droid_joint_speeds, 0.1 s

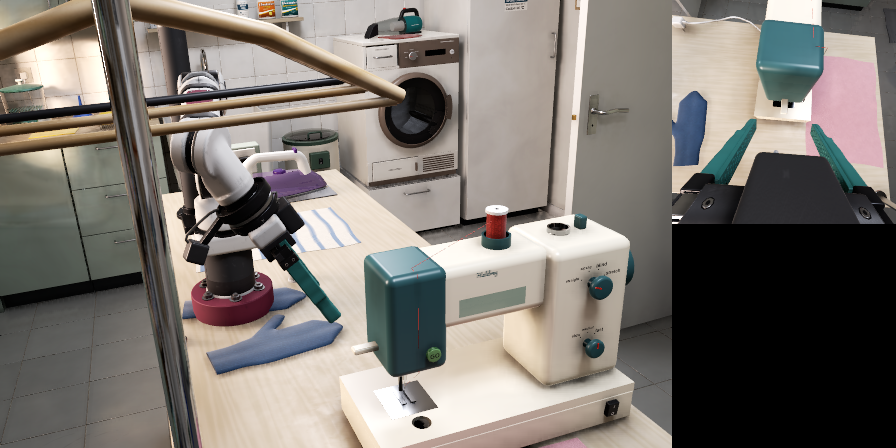R joints 97 45 54 -3 104 -133, 55 -510 1156, 50 0 -87, 0 -100 0, 80. Camera -126 -1206 1527, 27 89 -36, 95 -31 -6

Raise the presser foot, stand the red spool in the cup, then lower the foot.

done
